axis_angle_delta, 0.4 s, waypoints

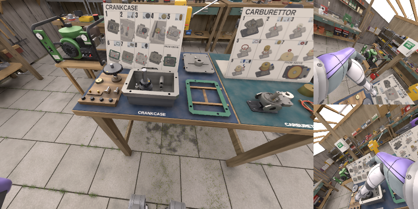R 389 -105 394, 25 90 -37, 96 -27 -1, 96, tips 15 -12 123, 21 106 124, 4 106 125, -13 107 122. L 422 382 419, 86 -22 -46, -22 -97 6, 96, tips 15 12 123, 21 -106 124, 4 -106 125, -13 -107 122. Base. Camera 186 10 353, 63 8 -77, 13 -99 0

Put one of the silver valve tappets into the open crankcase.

left gripper: 8.6; index: -0.4 0.0 0.0; middle: 0.0 4.4 -1.5; ring: 0.0 4.2 -0.6
